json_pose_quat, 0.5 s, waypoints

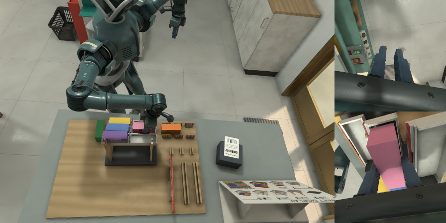R 405 -356 180, -23 -13 -96, 48 -88 1, 38. L 300 168 321, -1 -1 -100, -8 100 -1, 16. Base. Camera 651 -786 1086, -18 52 -84, 89 44 9
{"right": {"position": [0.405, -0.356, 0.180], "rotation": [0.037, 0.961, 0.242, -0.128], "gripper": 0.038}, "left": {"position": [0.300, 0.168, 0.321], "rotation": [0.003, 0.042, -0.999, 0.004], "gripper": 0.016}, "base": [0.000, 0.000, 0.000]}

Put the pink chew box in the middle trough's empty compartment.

{"right": {"position": [0.405, -0.356, 0.163], "gripper": 0.000}}
